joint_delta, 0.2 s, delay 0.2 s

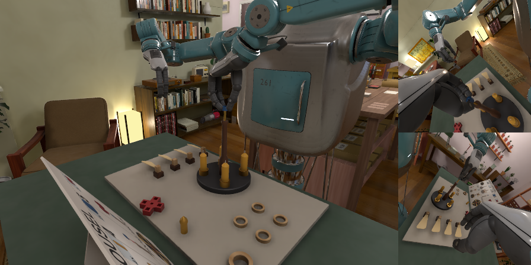R joints 59 73 -36 120 103 -75 -22, 407 -268 230, 0 0 -100, 42 91 0, 35, tips 15 22 124, 21 72 125, 4 72 125. L joints 118 31 -104 115 106 -43 -2, 396 -1 232, 0 0 -100, -13 99 0, 8, tips 16 -33 124, 24 -57 125, 6 -53 125. Torso joints 300. Base. Camera 842 392 382, -63 -69 -36, -74 68 -2

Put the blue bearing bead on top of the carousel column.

R500500500500500500500501t500500500i500499500m500500500 L477497480505461523513492t500488496i498507498m500506497
